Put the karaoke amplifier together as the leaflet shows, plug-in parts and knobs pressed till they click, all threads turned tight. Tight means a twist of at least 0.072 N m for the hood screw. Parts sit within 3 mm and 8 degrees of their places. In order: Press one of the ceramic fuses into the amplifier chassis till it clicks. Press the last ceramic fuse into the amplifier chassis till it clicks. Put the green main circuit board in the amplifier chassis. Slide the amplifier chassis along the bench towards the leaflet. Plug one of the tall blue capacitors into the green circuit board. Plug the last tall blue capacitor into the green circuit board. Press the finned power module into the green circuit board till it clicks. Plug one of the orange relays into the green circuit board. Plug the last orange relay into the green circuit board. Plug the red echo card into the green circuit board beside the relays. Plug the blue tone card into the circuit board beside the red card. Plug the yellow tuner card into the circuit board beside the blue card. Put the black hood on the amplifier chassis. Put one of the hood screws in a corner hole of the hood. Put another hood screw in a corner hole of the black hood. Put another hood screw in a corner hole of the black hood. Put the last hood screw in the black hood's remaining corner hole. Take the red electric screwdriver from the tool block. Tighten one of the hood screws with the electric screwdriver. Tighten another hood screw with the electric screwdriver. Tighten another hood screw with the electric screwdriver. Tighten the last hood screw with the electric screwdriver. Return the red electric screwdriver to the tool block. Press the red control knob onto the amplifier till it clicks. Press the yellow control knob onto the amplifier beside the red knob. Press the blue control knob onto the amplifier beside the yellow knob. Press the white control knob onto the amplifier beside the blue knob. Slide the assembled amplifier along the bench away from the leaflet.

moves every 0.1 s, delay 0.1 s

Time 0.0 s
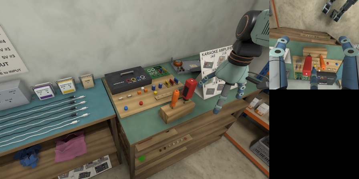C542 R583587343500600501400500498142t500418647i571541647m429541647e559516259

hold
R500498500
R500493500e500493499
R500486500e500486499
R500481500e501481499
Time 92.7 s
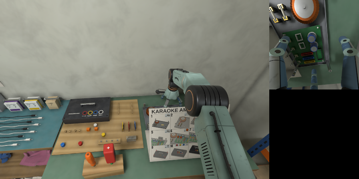C542 R561669406500600500559500581142t500418647i571541647m429541647e558576324

R493495501t500512500
R485494503500498500500t500511499i491495499m509495499
R476494505500496500500t500506499i492495499m509495499
R467495505500495500500t500505500i491495500m510494500
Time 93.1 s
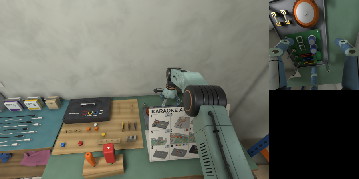C542 R554667407500600500556500583119t500432647i559534647m442534647e555576324

R460495505500494500500t500505500i490494500m511494500
R453496504500492500500t500506500i490494500m511494500
R451497501500491500500t500507500i491494500m510494500
R452497496500491501500t500508500i490494500m510494500
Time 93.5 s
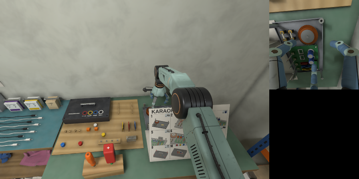C542 R535665408501600500546500589095t500440647i547527647m455526647e545579325

R451497492500491501500t500508500i490494500m510494500
R453498486500490500500t500509500i490494500m510494500
R456499480500489500500t500509500i489494500m510494500
R460499473500489500500t500509500i489494500m510494500
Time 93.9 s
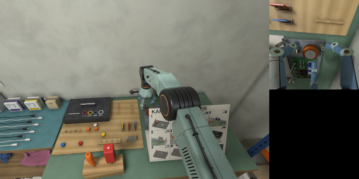C542 R515664402500600500532500595070t500451647i535520647m466519647e535575322

R464499467500489501500t500512500i495497500m504497500
R470500462500490501500t500512500i495497500m504498500
R475500458499490500500t500512500
R480500455499490500500t500504499i492495498m508496498
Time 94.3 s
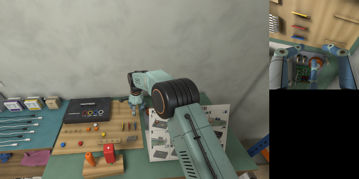C542 R501664386500600500516500599050t500465647i528516647m472516647e528561314

R485501453500491500500t500515494i478487490m522487490
R490501452499492500500t500507498i493496497m507496498
R493501453499492500500t500500501i506504502m493504502
R496502457499493500500i513508505
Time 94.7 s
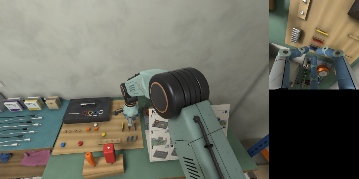C542 R496665365500600501503499600029t500473644i518510643m482510644e526547304

R498502463499494500500t500496502m491505503
R500502472499496500500
R500503481499497500500
R500506490
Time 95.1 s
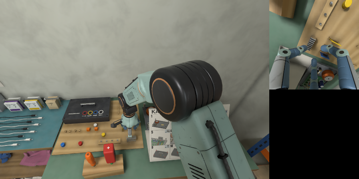C541 R495666352500600500496500600045t500469646i526515646m474515646e526541299

R500509497
R500509500
R500505500
hold
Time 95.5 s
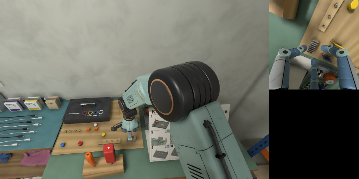C542 R495669351500600500496500600045t500469646i526515646m474515646e525543299

hold
hold
R502507501500498500500
R503515502500495500500
R502519502
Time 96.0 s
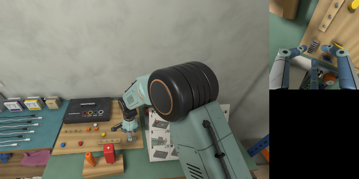C541 R496671351500600500494500600045t500469646i526515646m474515646e525545301

R501518501
R501515500500499501500
R500510500
R500505499
